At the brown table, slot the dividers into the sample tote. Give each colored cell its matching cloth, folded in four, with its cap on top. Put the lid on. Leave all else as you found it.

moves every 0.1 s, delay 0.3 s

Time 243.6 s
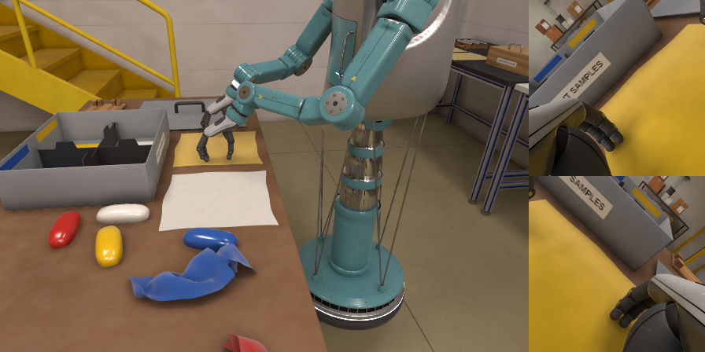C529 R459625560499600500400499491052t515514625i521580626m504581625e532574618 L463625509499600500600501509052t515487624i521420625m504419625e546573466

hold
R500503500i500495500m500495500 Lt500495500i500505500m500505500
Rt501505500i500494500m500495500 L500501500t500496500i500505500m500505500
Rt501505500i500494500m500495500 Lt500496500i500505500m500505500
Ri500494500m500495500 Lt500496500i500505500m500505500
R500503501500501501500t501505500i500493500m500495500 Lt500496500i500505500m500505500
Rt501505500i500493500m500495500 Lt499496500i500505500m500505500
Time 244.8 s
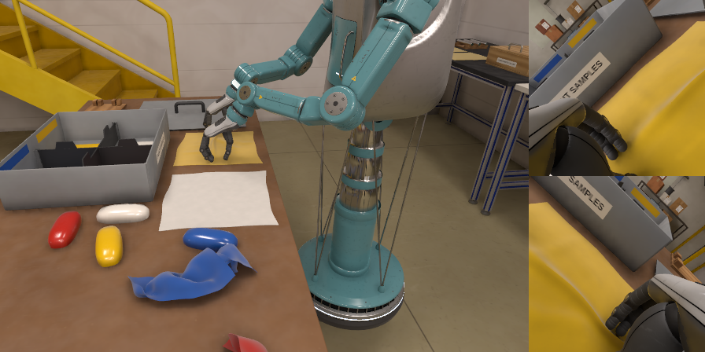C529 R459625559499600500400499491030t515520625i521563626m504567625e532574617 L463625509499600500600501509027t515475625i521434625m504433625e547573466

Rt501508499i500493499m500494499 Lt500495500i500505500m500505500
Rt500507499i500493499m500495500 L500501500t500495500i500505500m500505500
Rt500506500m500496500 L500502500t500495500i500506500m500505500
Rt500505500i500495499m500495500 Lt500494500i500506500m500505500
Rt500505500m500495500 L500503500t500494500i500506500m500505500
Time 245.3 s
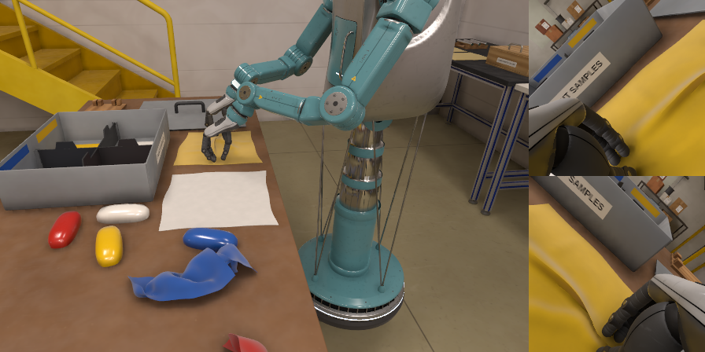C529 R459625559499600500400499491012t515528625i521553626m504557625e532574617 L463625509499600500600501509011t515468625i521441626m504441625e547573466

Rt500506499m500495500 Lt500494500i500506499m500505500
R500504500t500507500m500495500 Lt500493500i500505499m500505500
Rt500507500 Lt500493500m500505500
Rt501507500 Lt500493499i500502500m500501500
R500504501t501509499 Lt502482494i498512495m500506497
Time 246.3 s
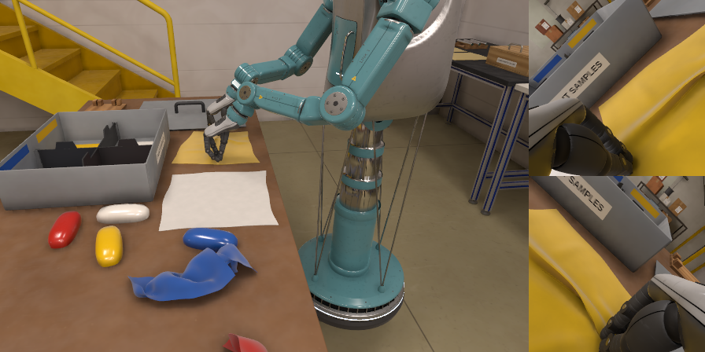C529 R459625559498600500400498491000t515538626i521548625m504548626e532574617 L463625509498600500600502509000t514458626i521452625m503453625e547573466

Rm502492495
Rt506530483 L500503499
R500503500t506530483
L500504499
hold
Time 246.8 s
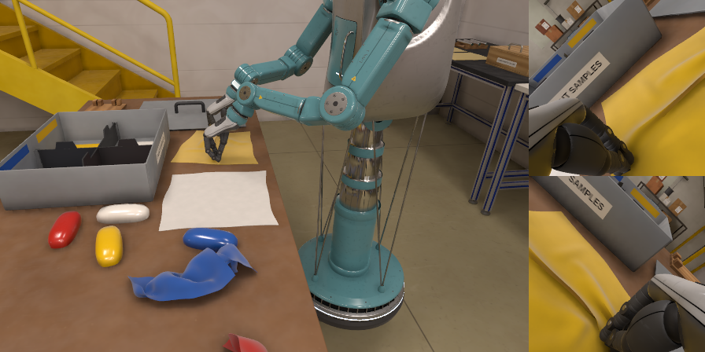C529 R458625559498600500400498491000t513547623i522547624m504543623e532574617 L463625509498600500600502509000t514454625i522452625m505454625e547573466

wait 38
L500500499
L500496499
L499493500
L499493500
L500496500
hold
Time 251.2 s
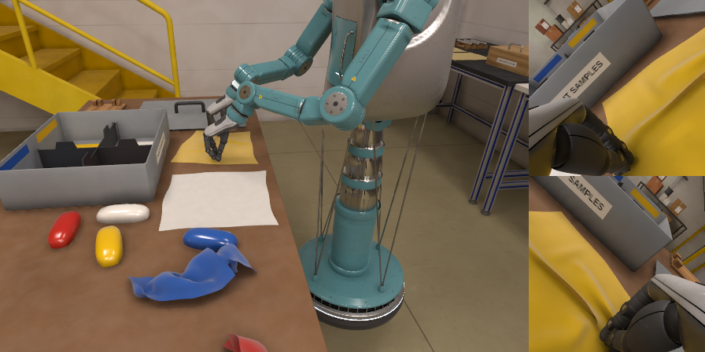C529 R458625559498600500400498491000t514547623i522546624m504543623e532574617 L463624509499600500600501509000t514454625i522452625m505454625e547573466

Lt502503500i499498501m500496501
L499500500
Lm500496500
Lt501499499
R500500500 Lt502489496i499506497m500502498
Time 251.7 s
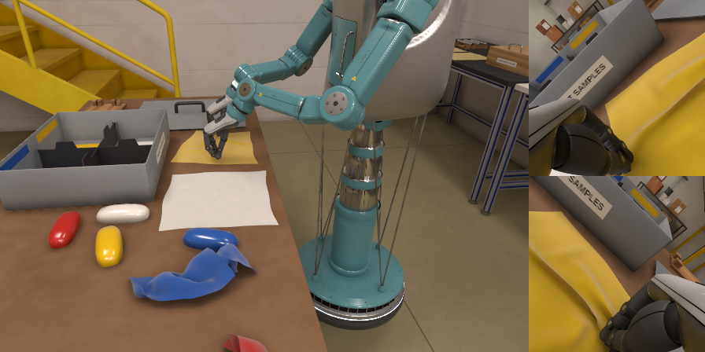C529 R458625559498600500400498491000t514547623i522546624m504543623e532574617 L464623509499600500600501509000t514457625i522450626m504452625e546573465

Lt503479492i499511495m500506497
Lt504476490i499513494m500507497
Lt504485495i499506498m500503499
Rt506529484i496480489m501493496 Lt504491497i500501499m500501499
Rt504512494i498494497m500505500 Lt505499499i503494501m500494500
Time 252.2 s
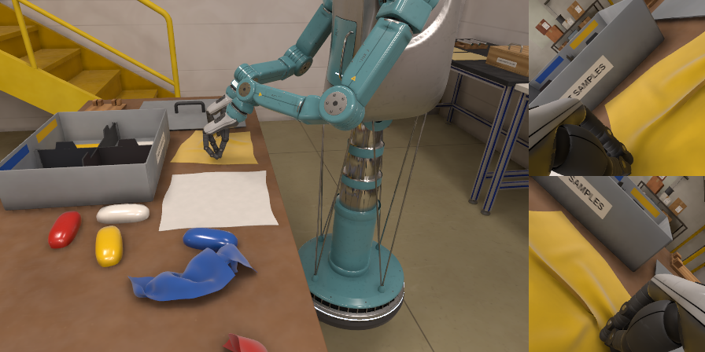C529 R458625559498600500400498491000t514547623i522547624m504543623e532574617 L463623509499600500600501509000t512458624i521453624m504451625e546573465

Rt501482502i500518502m498528503 Lt504514501i501483503m500485501
Rt501466503i501533502m498541503 Lt504520500i501475501m500481501
Rt501461503i501535500m500537503 Lt502521500i500477501m501486500
Rt500473500i498530497m502520499 Li501484498m500488499
Ri497523495m502511498 Li500493499
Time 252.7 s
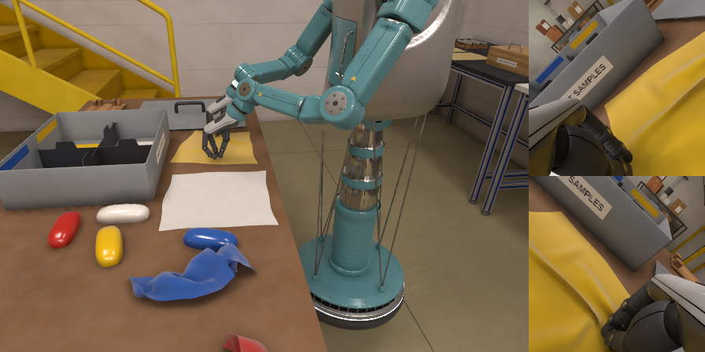C529 R458625559498600500400498491000t514542623i522555626m503557625e532574617 L463623509499600500600501509007t514465625i520445627m504440626e546573465

Rt500492499i499506499m501504500 Li500497499m500495500
Rt500494499i500497501m500501500
R500501500t501495499i501493502m500498500
hold
hold
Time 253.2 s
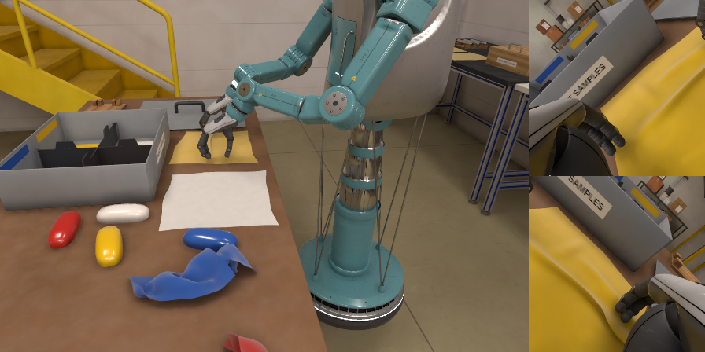C529 R458625559499600500400499491068t515508624i521593624m505588625e532574617 L463623509499600500600501509041t515481624i521425626m504425625e546573465

Rt500500501
hold
Rt500501500
Rt500501500
Rt500502500i500498500
Rt500507500i500495500m500497500
hold
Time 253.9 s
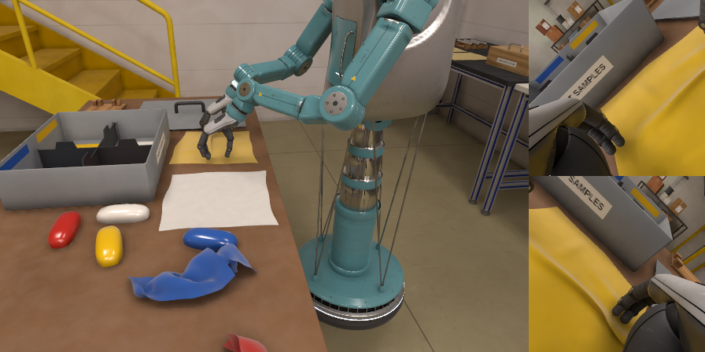C529 R458625559499600500400499491067t515505624i521587625m505587625e532574617 L463623509499600500600501509042t515482624i521425626m504425625e546573465

hold
Ri500498500m500497500
Rt500497500i500504500m500503500
Rt500496500
hold
Rt500496500
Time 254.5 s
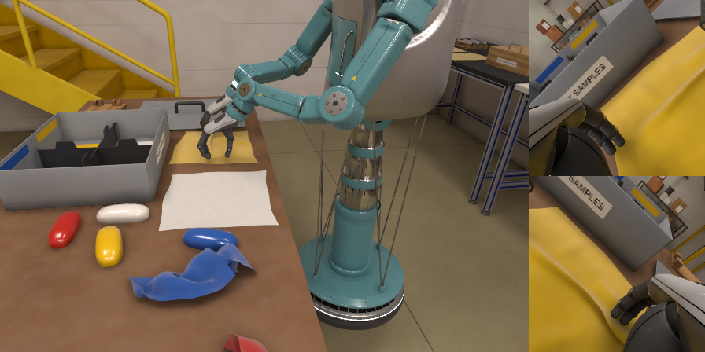C529 R458625559499600500400499491058t515510624i521582625m505583625e532574617 L463623509499600500600501509042t515482624i521425626m504425625e546573465

Rt500497501
hold
hold
L499500501
Rt501500500 L499501503500501500500
L497501505500502499500
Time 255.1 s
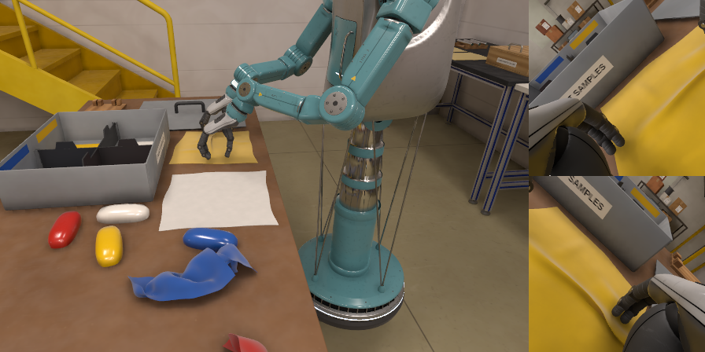C529 R458625559499600500400499491066t515505625i521586625m505587625e532574617 L463623509499600500600501509042t515482624i521425626m504425625e546573465

Rt501501499 L497501505500502499500
L497503504
L498505503500501500500
Rt501501500 L499505501
L500503500
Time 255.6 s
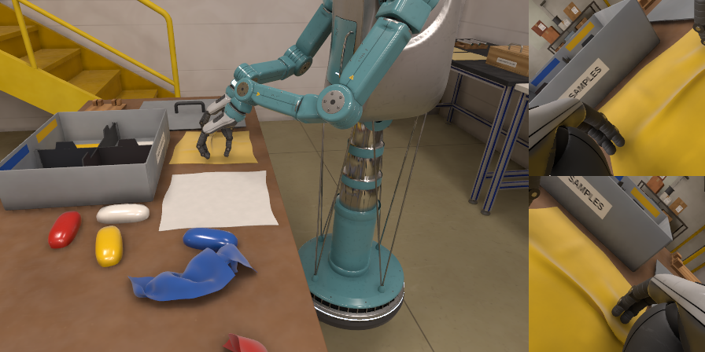C529 R458625559499600500400499491066t515506624i521586625m505587625e532574617 L462623511500600500600500507042t515482624i521425626m504425625e545572467

Rt501502500 L500502500
hold
Rt500502501
Rt500502501
hold
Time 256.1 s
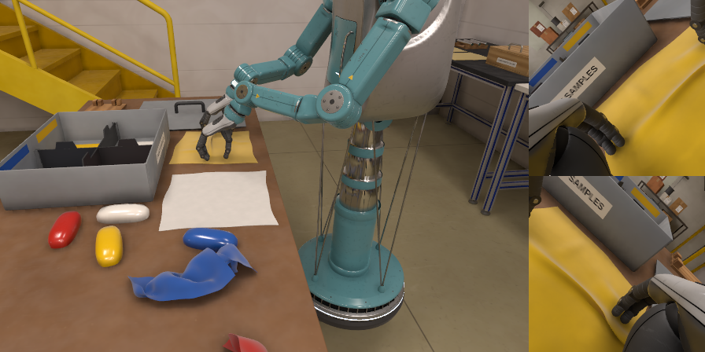C529 R458625559499600500400499491065t515506624i521586625m505587625e532574617 L462625511500600500600500506042t515482624i521425626m504425625e545572468

L500501500
R500502500 L500503500
R500503500 L500504500
L500504500
R499504500 L500505500
hold
L501504499t501499500
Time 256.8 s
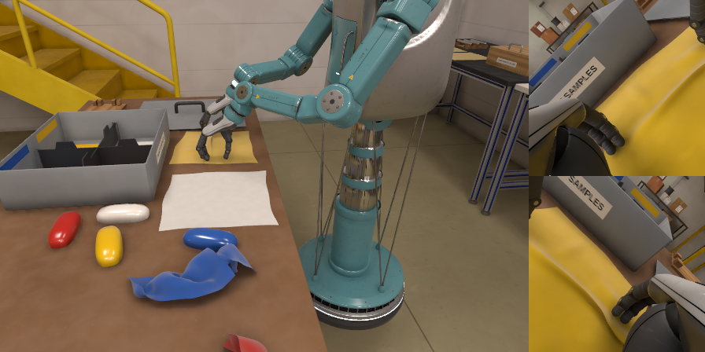C529 R458625559499600500400499491065t515507625i521586625m505587625e532574617 L462625511499600500600501506042t515482624i521425625m504425625e545572468

Li501500500
R500503501
Lt501499500
Rt501503499
R500504500 Lt502499500
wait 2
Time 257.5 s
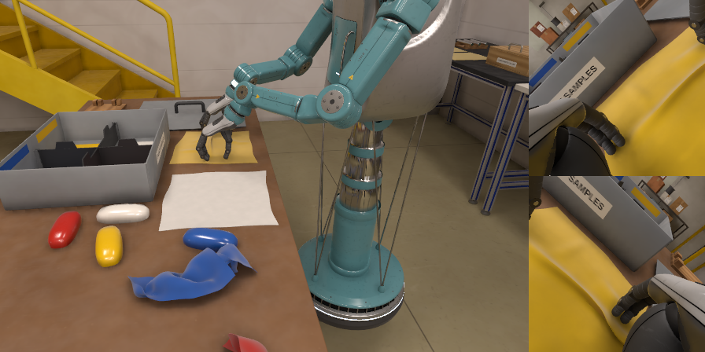C529 R458625559499600500400499491065t515507625i521586625m505587625e532574617 L462625511499600500600501506042t515482624i521425625m504425625e545572468

L500504500
Rt500503501m499500501 Lt501498501
hold
Li499500500
Rt501503501
Rt501505500i500497500m500497500 Lt501495500i500503500m500502500
Ri500494500m500495500 Lt501493499i500505500m500505500
Rm500495500 Li500505500
Rt500505500i500495500m500495500 Lt500493499i500505500m500505500
R500503501t500505500i500495500m500495500 Li500505500m500505500
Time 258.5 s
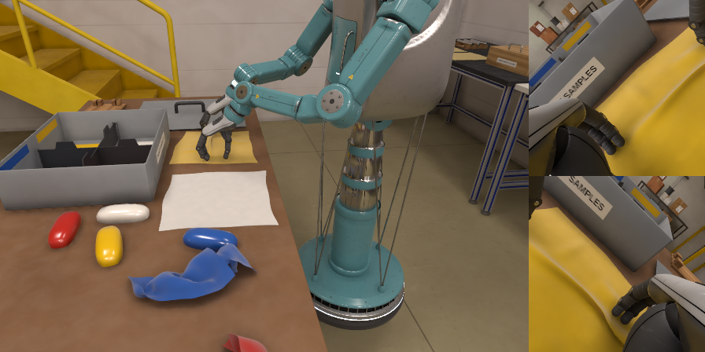C529 R458625559499600500400499491064t515507625i521586625m504586626e532574617 L462625511500600500600500506041t515481625i521426625m504425625e545572468

Rt500505500i500495500m500495500 Li500505500m500505500
Rt500505500i500495500m500495500 Lt500497500i500505500m500505500
R500504500t500505500i500495500m500495500 Lt500497500i500505500m500505500
Rt500505500i500495500m500495500 Lt500496500i500505500m500505500
Rt500505500i500496500m500495500 L501505499i500505500m500505500
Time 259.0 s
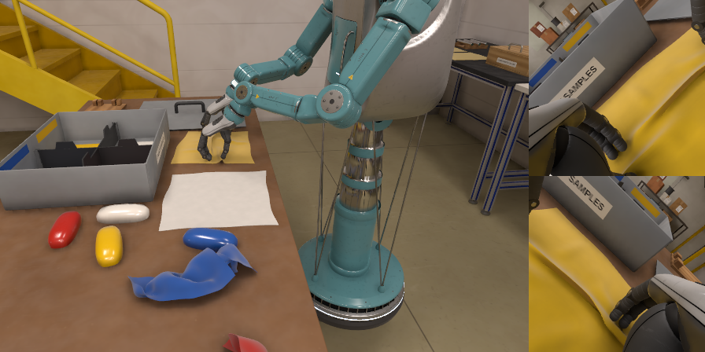C529 R458625559499600500400499491052t515511624i521577625m504579626e532574617 L462625511499600500600501506026t515474624i521433625m504433625e545572468

R499504501t501506500i500495500m500495500 Lt501496500i500506500m500505500
Ri500495500m500495500 Lt501496500i500506500m500505500
Rt501506500i500495500m500495500 Lt501495500i500506500m500505500
Rt500506500i500495500m500495500 Lt500495500i500506500m500505500
Rt500506500i500495500m500495500 L501504499t500495500i500506500m500505500
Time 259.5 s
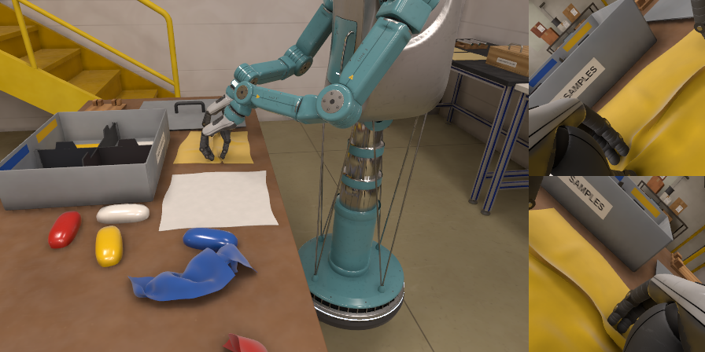C529 R458625559499600500400499491042t515513624i521570625m504571625e532574617 L462625511499600500600501506016t515471624i521441626m504441625e545572468

Rt500506500i500495500m500495500 Lt500495500i500506499m500505500
Rt500506500i500495500m500495500 L501505499t500494500i500507498m500505500
Rt501507500i500495500m500495500 Lt500493500m500505500
Rt501507500i500495500m500494500 Lt501490497i499508497m500503498
Rt500507500i500495500m500494500 Lt502475491i498517493m500508496
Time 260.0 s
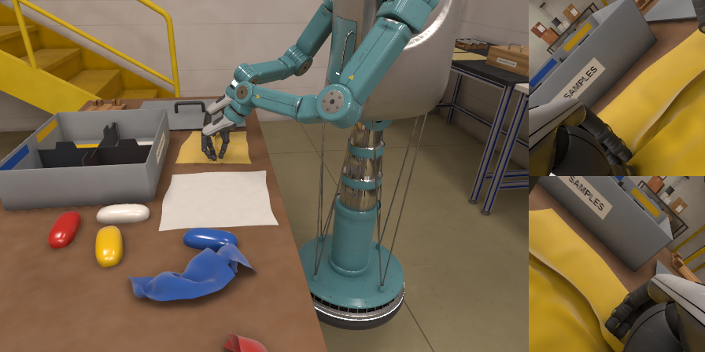C529 R458625559499600499400499491031t515517624i521562625m504564626e532574617 L462625511499600500600501506003t515466625i521448626m504448626e545572468

Rt500507500i500495500m500494500 Lt504463482i496525487m501513492
Rt500508500i500494500m500494500 Lt504461480i497526485m501514492
Rt501508500i500494500m500494500
Rt501509499i500494498m500494499 Li496525486m501512493
Rt501509499m500495499
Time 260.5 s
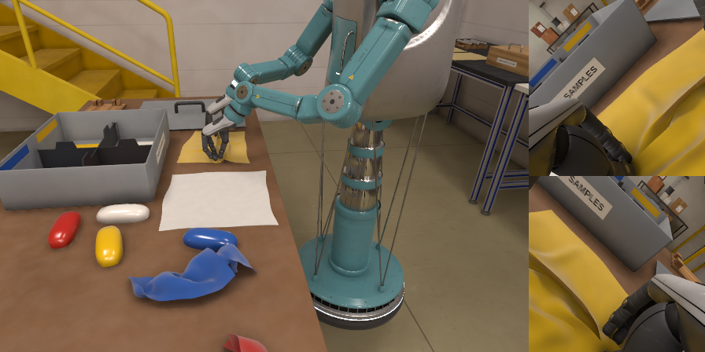C529 R458625559499600499400499491017t515523625i521554626m504555626e532574617 L462625511499600500600501506000t515464625i520451625m504451625e545572468

Rt501511497i499495498m501497498
Rt502524493i498487495m501493496
Rt504535485i497479490m501488493
Rt505534484i498478488m501488493
Rt505535484i497478488
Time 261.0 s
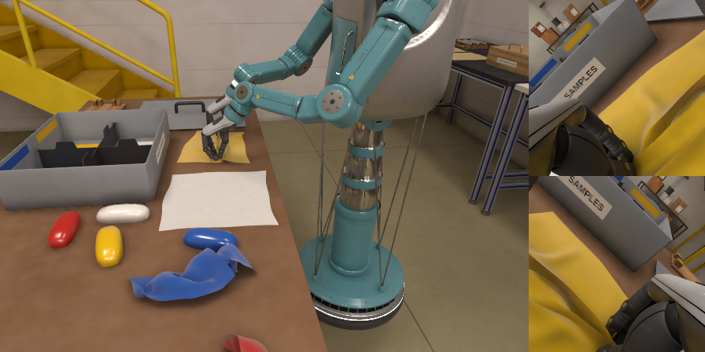C529 R458625559499600500400499491005t515528625i521548625m504549626e532574617 L462625511499600500600501506000t517464625i522451625m504453625e545572468

Rm500488494
Rt505536483i497478487m501487493
Rt505537483 Lt503462481
hold
hold
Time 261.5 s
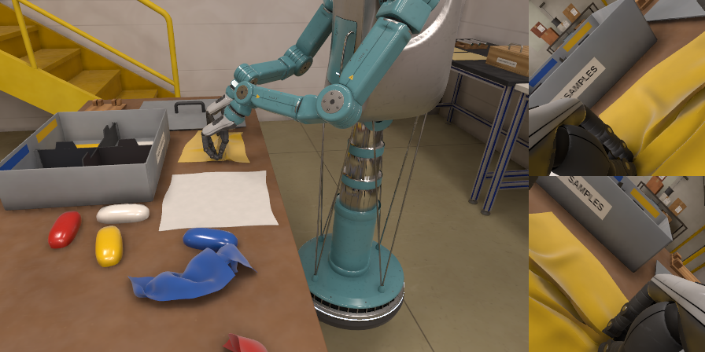C529 R458625559498600499400498491000t515533624i521546624m504547625e532574617 L462625511499600500600501506000t517464625i522451625m504456623e545572468

R501503500
L501504500
R500502500
L501503499
R500501500
hold
L500502500
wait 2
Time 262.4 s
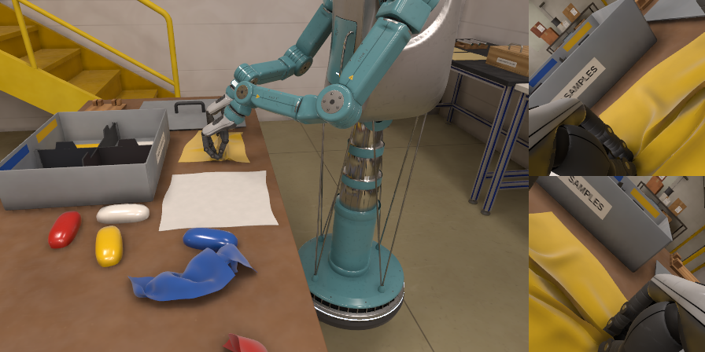C529 R458625559498600500400498491000t515534624i521547625m505547625e532574617 L462625511499600500600501506000t517463625i522450625m504458622e545572468

R500500500 L501502499
R500498500 L501500499
R500496500 L501498499m500504498
R500494500 L500495500
R500492500 L500493500
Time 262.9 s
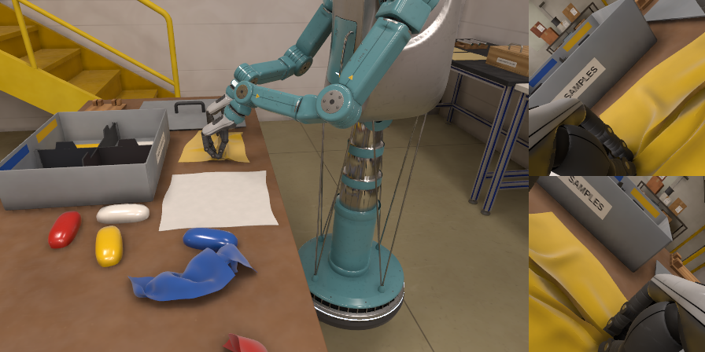C529 R458625559498600500400498491000t515534624i521547625m505547625e532574617 L462625511499600500600501506000t517463625i522450626m505459621e545572468

R500490500 L500490500m500504497
R499489501 L500489499
R499488500 L499488500t503465481
R500488500 L499489500t504467482m501505497
R500489500 L500490500t506475485
